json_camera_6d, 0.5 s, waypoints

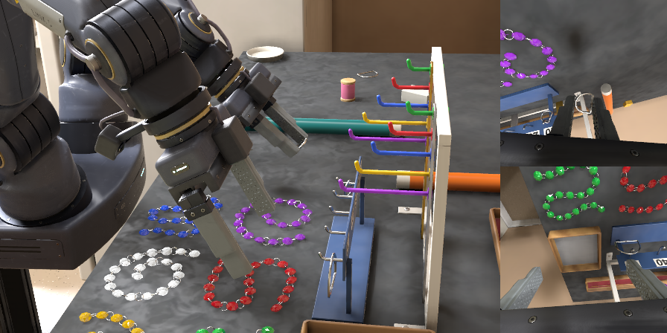R 0 66 746, 49 82 29, 21 -43 88, 110. L 67 -37 1122, 73 66 15, 43 -63 64, 23. Camera 1395, -5 -90 -43
{"right": {"position": [0.000, 0.066, 0.746], "rotation": [-0.848, 0.366, 0.383, 0.208, -0.434, 0.876], "gripper": 0.110}, "left": {"position": [0.067, -0.037, 1.122], "rotation": [-0.521, 0.406, 0.750, 0.435, -0.630, 0.643], "gripper": 0.023}}

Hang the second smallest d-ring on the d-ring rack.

{"right": {"position": [0.001, 0.065, 0.746], "rotation": [-0.849, 0.366, 0.382, 0.207, -0.434, 0.877], "gripper": 0.110}, "left": {"position": [0.067, 0.019, 1.000], "rotation": [-0.463, 0.745, 0.481, 0.211, -0.434, 0.876], "gripper": 0.017}}
